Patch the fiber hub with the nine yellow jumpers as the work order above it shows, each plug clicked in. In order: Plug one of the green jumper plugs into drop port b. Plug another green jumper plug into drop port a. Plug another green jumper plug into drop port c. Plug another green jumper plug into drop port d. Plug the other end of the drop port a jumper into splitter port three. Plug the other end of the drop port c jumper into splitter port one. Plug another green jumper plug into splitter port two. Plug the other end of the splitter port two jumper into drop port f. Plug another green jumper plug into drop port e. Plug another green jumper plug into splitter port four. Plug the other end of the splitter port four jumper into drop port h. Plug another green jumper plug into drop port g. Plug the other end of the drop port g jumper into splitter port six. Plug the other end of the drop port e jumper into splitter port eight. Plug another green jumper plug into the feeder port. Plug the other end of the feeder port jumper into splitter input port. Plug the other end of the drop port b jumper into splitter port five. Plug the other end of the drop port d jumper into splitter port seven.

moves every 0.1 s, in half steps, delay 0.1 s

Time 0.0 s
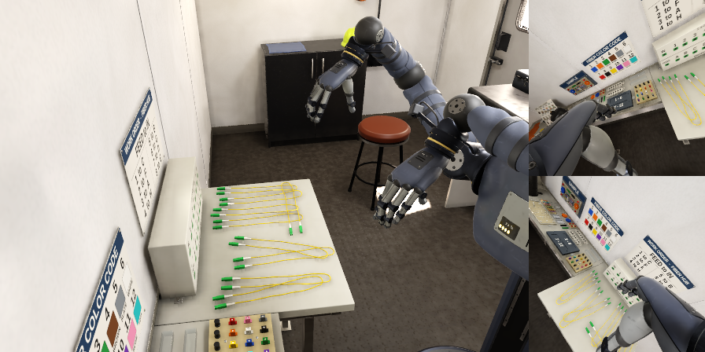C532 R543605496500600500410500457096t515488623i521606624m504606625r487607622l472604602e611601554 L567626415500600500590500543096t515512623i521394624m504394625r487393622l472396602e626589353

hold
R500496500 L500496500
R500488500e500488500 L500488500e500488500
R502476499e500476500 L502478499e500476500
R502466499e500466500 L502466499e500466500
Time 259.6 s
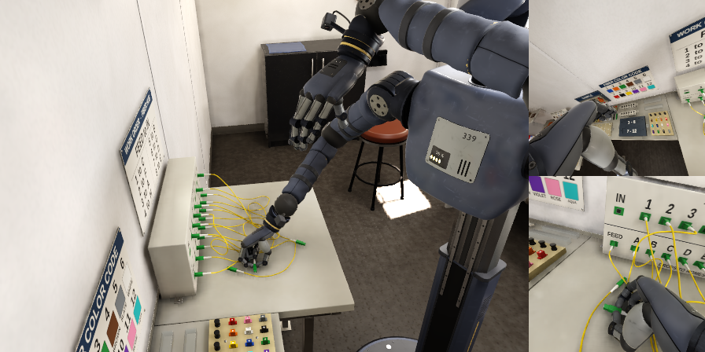C532 R483722471500590456400500501000t518536606i518556608m507544564r491541557l479540552e555648549 L523579414500600500584500554096t515512623i521394624m504394625r487393622l472396602e589542361

R505474496500510500500t502518489i504483489
R507462490500516500500t502519489i503482488r500501500l500501500
R506458489501518502500t503519488r500501499
R504460489501522502500i503482487
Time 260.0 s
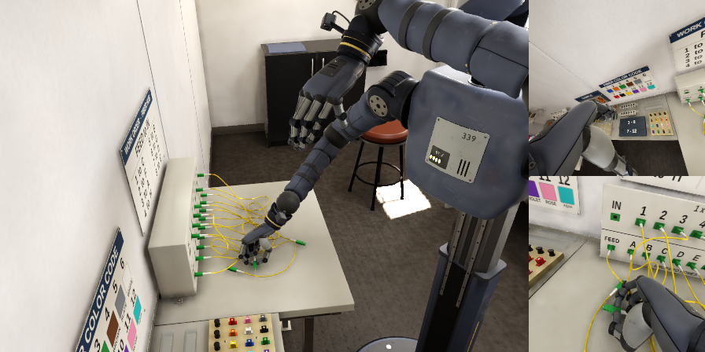C532 R484718470496590456400500508000t517536606i520556608m507545563r490543557l479541551e557649549 L523579415500600500584500554096t515512623i521394624m504394625r487393622l472396602e589542361

R499464489500524500500l500500499e516522482
R497470488500528500500e512528474
R494474487501530502500
R494478487501530502500
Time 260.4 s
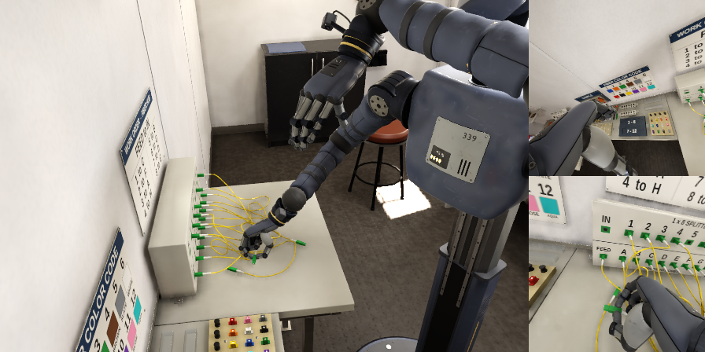C532 R483710467488590458404500527000t516536606i518556609m507545563r490543556l478542551e561655546 L523579414500600500584500554096t515512623i521394624m504394625r487393622l472396602e589542361

R493480485500530500500
R493480485500530500500
R491478486501532502500
R491478486501534502500
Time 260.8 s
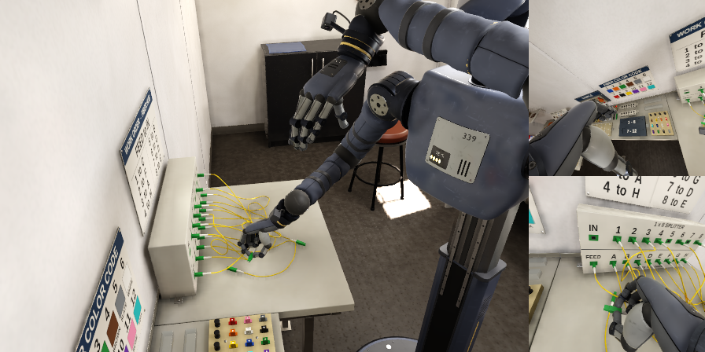C532 R482705465478590462413499548000t516536606i518556609m507545563r490543556l478541551e564663535 L523579414500600500584500554096t515512623i521394624m504394625r487393622l472396602e589542361

R491478486501534502500
R491478485502534499500e488524437
R491478485502536499500e482520433
R484478485503536501500
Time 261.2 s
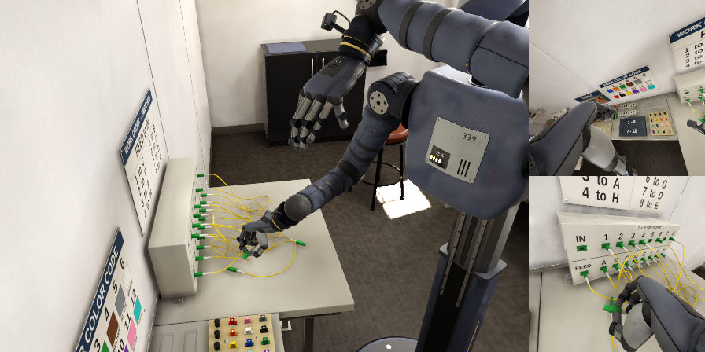C532 R479700462468590470428498570000t516536606i518556609m507545563r490543556l478541551e563670522 L523579414500600500584500554096t515512623i521394624m504394625r487393622l472396602e589542361

R480480485501536502500
R476480487501538502500
R473482488502538499500
R468482488502536499500
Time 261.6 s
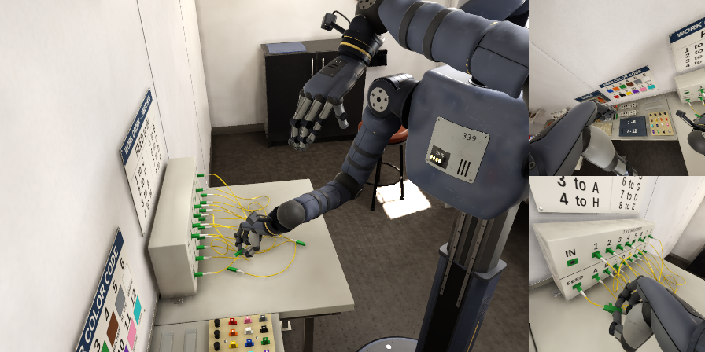C532 R475695459460590481451497587000t516536606i518556609m507545563r490543556l478541551e559673505 L523579414500600500584500554096t515512623i521394624m504394625r487393622l472396602e589542361

R464484490503536501500
R464484490503538501500e454484435
R466484489500538500500
R462484489500534500500
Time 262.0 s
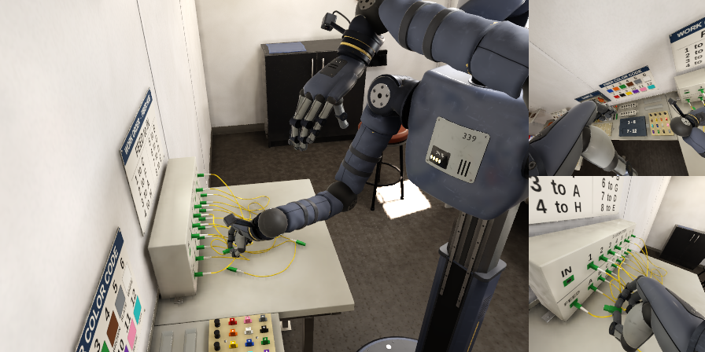C532 R467691458456590494478496597000t516536606i518556609m507545563r490543556l478541551e550671490 L523579414500600500584500554096t515512623i521394624m504394625r487393622l472396602e589542361

R454488491502528499500
R452492491500520500500
R454496495500512500500
R459500497
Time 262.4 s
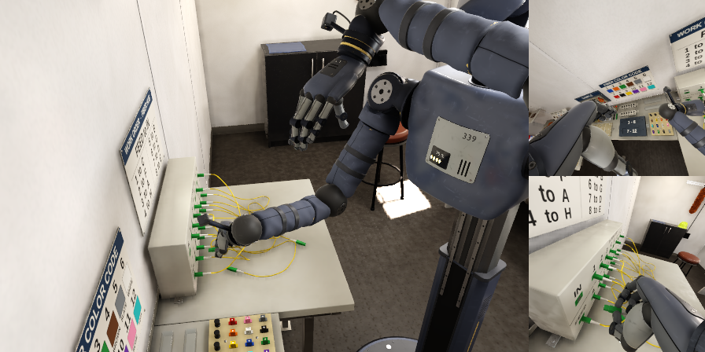C532 R457689456456590504499495600000t516536606i518556609m507545563r490543556l478541551e540664477 L523579414500600500584500554096t515512623i521394624m504394625r487393622l472396602e589542361

R463502497
R472502497
hold
hold
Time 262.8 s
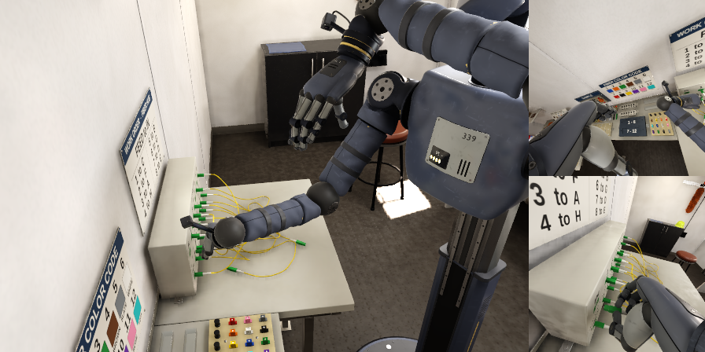C532 R449689455457590505501495600000t516536606i518556609m507545563r490543556l478541551e534660473 L523579414500600500584500554096t515512623i521394624m504394625r487393622l472396602e589542361

hold
hold
R494498501
R489498501
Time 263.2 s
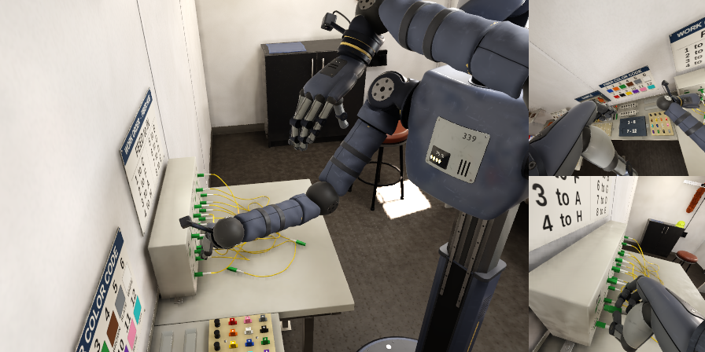C532 R449689455457590505501495600000t516536606i518556609m507545563r490543556l478541551e534660473 L523579414500600500584500554096t515512623i521394624m504394625r487393622l472396602e589542361

R489498501
R494500501
R496500500
R495500498
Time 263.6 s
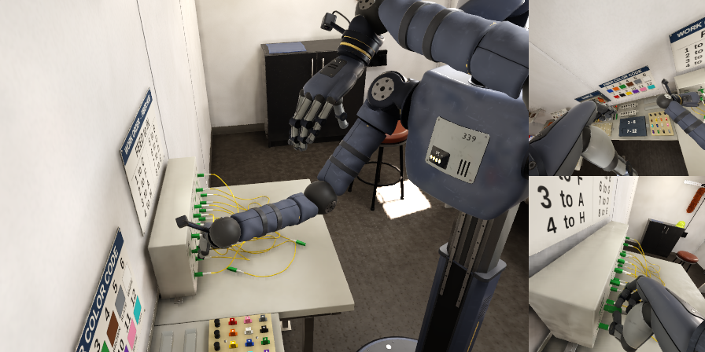C532 R447689455457590505501495600000t516536606i518556609m507545563r490543556l478541551e533659473 L523579414500600500584500554096t515512623i521394624m504394625r487393622l472396602e589542361

R493500499
R493498499
R493498499
R490498498
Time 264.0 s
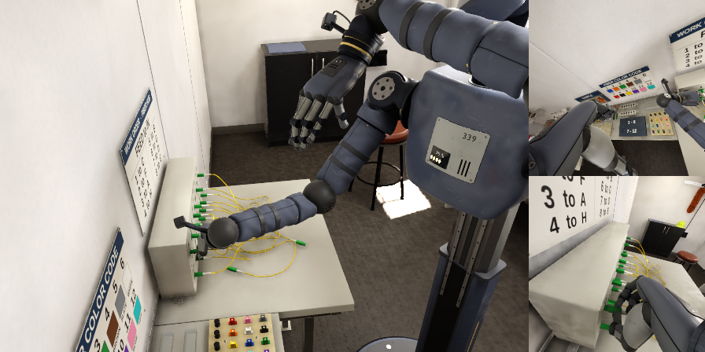C532 R446689455457590505501495600000t516536606i518556609m507545563r490543556l478541551e532658472 L523579414500600500584500554096t515512623i521394624m504394625r487393622l472396602e589542361

hold
hold
hold
R500500500t503515491i503485490
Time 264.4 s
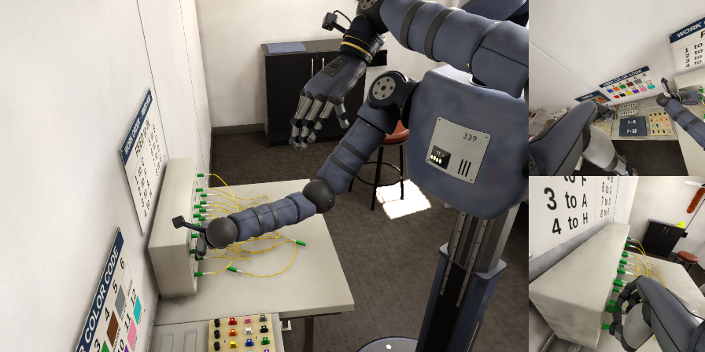C532 R445689455457590505501495600000t516536606i518556609m507545563r490543556l478541551e531657472 L523579415500600500584500554096t515512623i521394624m504394625r487393622l472396602e589542361

R503498501t501505497i501495497
R503500501t500499500i500501500
R504500500t499498500i499502500
R509504500498494501500t499496500i499504500
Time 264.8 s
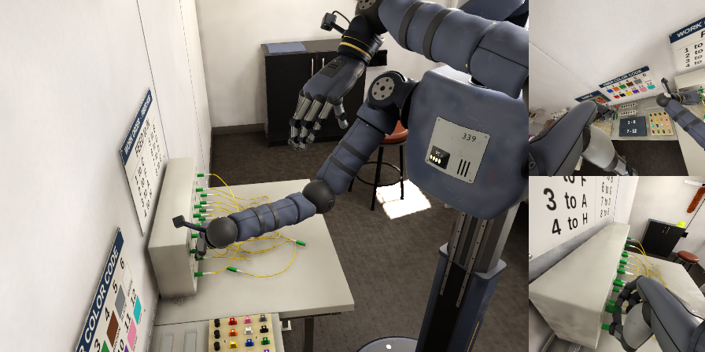C532 R445689455457590505501495600000t516536606i519557609m507545563r490543556l478541551e532658472 L523579414500600500584500554096t515512623i521394624m504394625r487393622l472396602e589542361

R513508500494488501500t500496500
R517508503494488501500t500498500
R517508503494488501500t501500500i500502499m500499505r500498503l500499503
R512506501t501501500m500500506r500499503
